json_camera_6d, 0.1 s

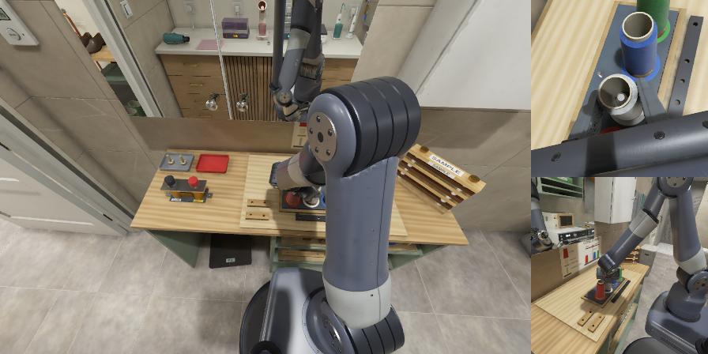R 182 46 734, 60 22 77, 46 70 -55, 41. Base. Camera 718, 0 -60 -80
{"arm": {"position": [0.182, 0.046, 0.734], "rotation": [0.660, -0.682, -0.314, 0.457, 0.697, -0.552], "gripper": 0.041}, "base": [0.000, 0.000, 0.000]}

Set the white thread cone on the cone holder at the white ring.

{"arm": {"position": [0.182, 0.047, 0.734], "rotation": [0.660, -0.682, -0.315, 0.458, 0.697, -0.552], "gripper": 0.054}, "base": [0.000, 0.000, 0.000]}
